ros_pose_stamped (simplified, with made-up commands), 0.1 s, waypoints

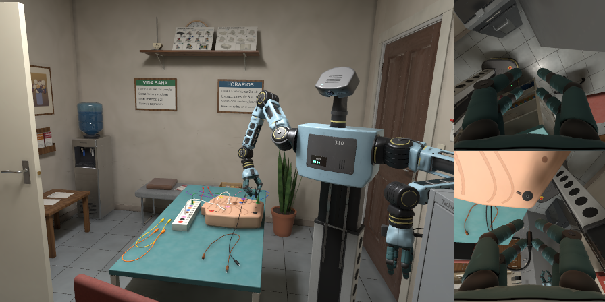R 48 -398 185, 20 44 -88, -81 57 10, 17, tips 18 -16 132, 19 17 131, -19 12 131, -19 -11 131. L 368 319 208, -1 10 -99, 100 1 0, 24, tips 19 20 131, 19 -20 131, -19 -20 131, -19 20 131. Base. Camera 1286 400 693, -77 -61 -19, -63 78 2
right_pose: {position: {x: 0.0483, y: -0.3979, z: 0.1849}, orientation: {x: -0.435, y: 0.865, z: 0.156, w: 0.194}}
right_gripper: {position: 0.0166}
right_thumb: {thumb_x: 0.0183, thumb_y: -0.0162, thumb_z: 0.1316}
right_index: {index_x: 0.0186, index_y: 0.0165, index_z: 0.1314}
right_middle: {middle_x: -0.0186, middle_y: 0.0116, middle_z: 0.1314}
right_ring: {ring_x: -0.0186, ring_y: -0.0108, ring_z: 0.1308}
left_pose: {position: {x: 0.3682, y: 0.3189, z: 0.2076}, orientation: {x: -0.704, y: -0.708, z: -0.034, w: 0.038}}
left_gripper: {position: 0.0235}
left_thumb: {thumb_x: 0.0187, thumb_y: 0.0200, thumb_z: 0.1312}
left_index: {index_x: 0.0186, index_y: -0.0197, index_z: 0.1310}
left_middle: {middle_x: -0.0186, middle_y: -0.0196, middle_z: 0.1315}
left_ring: {ring_x: -0.0186, ring_y: 0.0202, ring_z: 0.1313}
base: {forward: 0.0000, left: 0.0000, turn_left: 0.000}

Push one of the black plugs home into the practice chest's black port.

right_pose: {position: {x: 0.0320, y: -0.4110, z: 0.1336}, orientation: {x: -0.533, y: 0.816, z: 0.123, w: 0.187}}
right_gripper: {position: 0.0161}
right_index: {index_x: 0.0186, index_y: 0.0166, index_z: 0.1314}
right_middle: {middle_x: -0.0186, middle_y: -0.0013, middle_z: 0.1252}
right_ring: {ring_x: -0.0186, ring_y: 0.0021, ring_z: 0.1248}
left_pose: {position: {x: 0.3685, y: 0.3184, z: 0.2075}, orientation: {x: -0.704, y: -0.708, z: -0.035, w: 0.035}}
left_index: {index_x: 0.0186, index_y: -0.0198, index_z: 0.1309}
left_middle: {middle_x: -0.0186, middle_y: -0.0205, middle_z: 0.1313}
left_ring: {ring_x: -0.0186, ring_y: 0.0201, ring_z: 0.1313}
base: {forward: -0.0004, left: -0.0003, turn_left: 0.000}
